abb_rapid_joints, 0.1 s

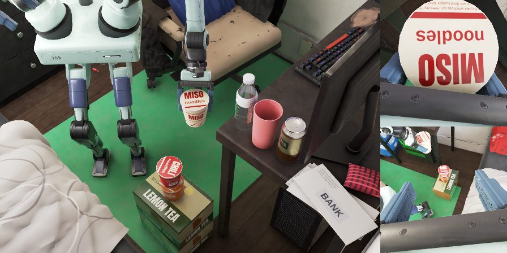R joints -24 -19 -6 116 24 54 106, 263 -62 1139, 27 73 -63, 95 -30 6, 94. L joints 51 17 6 131 115 21 11, 286 395 764, 57 -6 -82, -10 -100 0, 87. Torso joints 279. Camera 1215 395 1817, -63 -1 -78, 1 100 -3
T_ROB_R: MoveAbsJ [-23.7,-19.4,-6.0,116.0,23.8,54.3,106.3], vmax, fine, tool0;
T_ROB_R: g_MoveTo 94.0;
T_ROB_L: MoveAbsJ [50.9,17.3,6.4,130.6,115.0,20.5,11.1], vmax, fine, tool0;
T_ROB_L: g_MoveTo 87.1;
Set_torso [278.7];

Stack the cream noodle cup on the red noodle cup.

T_ROB_R: MoveAbsJ [-23.7,-19.3,-6.0,115.9,23.8,54.4,106.4], vmax, fine, tool0;
T_ROB_L: MoveAbsJ [42.3,25.6,5.4,127.3,124.4,20.1,-1.3], vmax, fine, tool0;
T_ROB_L: g_MoveTo 85.3;
